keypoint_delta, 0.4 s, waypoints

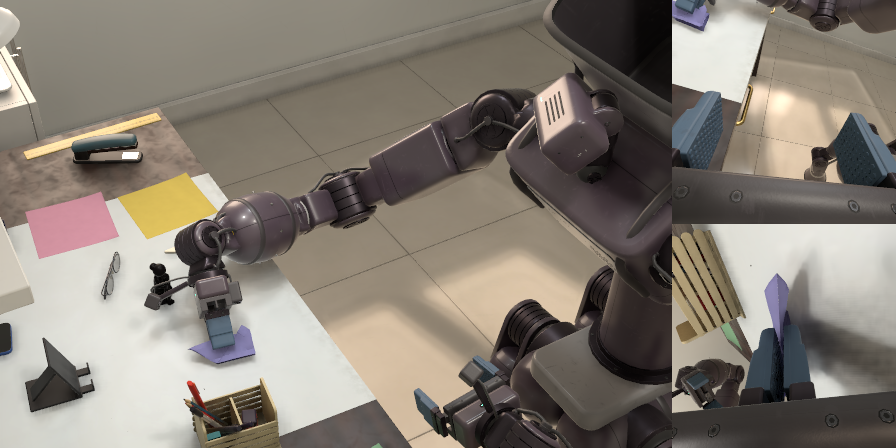R -200 1170 1100, 24 62 -75, -19 79 59, 5. L 163 1063 907, -48 22 85, 86 -11 51, 94. Camera 1198, 0 64 77, 100 1 0

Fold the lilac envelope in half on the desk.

R501504501501489493498504503 L500501500500499500500499500
